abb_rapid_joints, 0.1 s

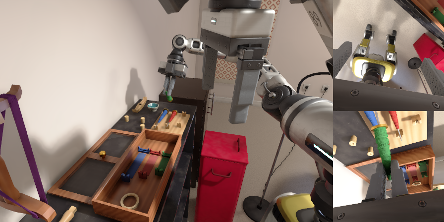R joints 36 107 -30 85 129 -85 110, 353 -516 150, 30 37 -88, -84 54 -6, 9. L joints 153 2 -113 68 -26 102 -121, 341 -22 346, 0 0 -100, 0 -100 0, 110. Torso joints 481. Base. Camera 464 246 469, -12 -88 -47, -99 14 0
T_ROB_R: MoveAbsJ [36.2,107.0,-30.1,85.3,128.7,-85.3,109.5], vmax, fine, tool0;
T_ROB_R: g_MoveTo 9.3;
T_ROB_L: MoveAbsJ [153.3,1.8,-112.6,67.6,-25.7,101.7,-120.8], vmax, fine, tool0;
T_ROB_L: g_MoveTo 110.0;
Set_torso [480.9];
Set_base [0.0,0.0,0.0];

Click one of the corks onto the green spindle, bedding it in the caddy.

T_ROB_R: MoveAbsJ [35.7,100.9,-25.7,76.5,130.7,-88.2,108.0], vmax, fine, tool0;
T_ROB_R: g_MoveTo 0.0;
